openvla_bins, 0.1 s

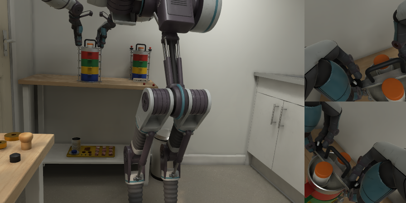R -351 -391 1710, -17 97 19, -56 -25 79, 16, tips 22 39 153, 33 75 153, 8 75 154. L -497 -396 1679, -1 96 27, 35 26 -90, 15, tips 22 -40 152, 34 -76 154, 9 -74 153. Base. Camera 1023, 7 -98 -20

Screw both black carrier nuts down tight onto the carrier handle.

128 128 128 127 147 131 2 128 127 129 128 128 128 128 128 128 128 128 128 126 148 132 1 127 130 129 128 128 128 128 127 128 128 128 128
